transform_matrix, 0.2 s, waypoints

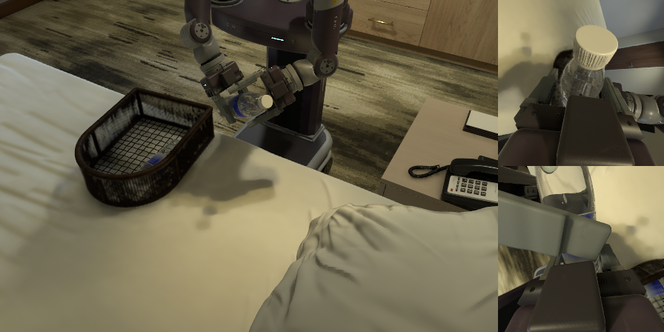R 498 155 233, 3 58 -81, 95 -27 -15, 58. L 527 182 276, 70 -59 -39, -4 -58 81, 85. Camera 1276 675 912, -62 -39 -68, -53 85 -1
right matrix: 0.311 0.950 0.035 0.498 0.767 -0.273 0.581 0.155 0.561 -0.154 -0.813 0.233; gripper: 0.058
left matrix: 0.712 -0.037 0.701 0.527 0.556 -0.581 -0.595 0.182 0.430 0.813 -0.393 0.276; gripper: 0.085

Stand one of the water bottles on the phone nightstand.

right matrix: 0.311 0.950 0.036 0.498 0.765 -0.272 0.583 0.155 0.564 -0.154 -0.812 0.234; gripper: 0.049
left matrix: 0.709 -0.035 0.704 0.535 0.558 -0.582 -0.591 0.178 0.431 0.812 -0.393 0.274
